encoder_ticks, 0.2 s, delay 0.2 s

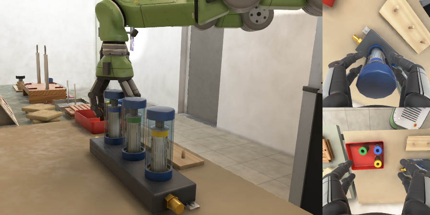R joints 14 9 68 32 125 141 2, 565 -319 222, 0 0 -100, -34 94 0, 110, tips 19 -63 147, 18 63 146, -18 63 147, -18 -63 146. L joints -26 27 52 7 33 -105 28, 577 -44 124, 0 0 -100, -86 51 0, 58, tips 19 37 146, 18 -37 146, -18 -37 146, -18 37 147. Torso joints 812. Base. Camera 617 707 300, -21 -95 -21, -98 21 3
2207,2146,2823,2418,3476,3649,2069,110,19,-63,147,18,63,146,-18,63,147,-18,-63,146,1752,2356,2643,2129,2422,858,2367,58,19,37,146,18,-37,146,-18,-37,146,-18,37,147,812,0,0,2048

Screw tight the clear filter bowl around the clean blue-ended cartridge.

2207,2145,2824,2418,3475,3650,2068,110,19,-62,147,18,63,147,-18,63,147,-18,-62,147,1753,2363,2680,2057,2404,900,2928,57,19,37,146,18,-37,146,-18,-37,146,-18,37,147,812,0,0,2048
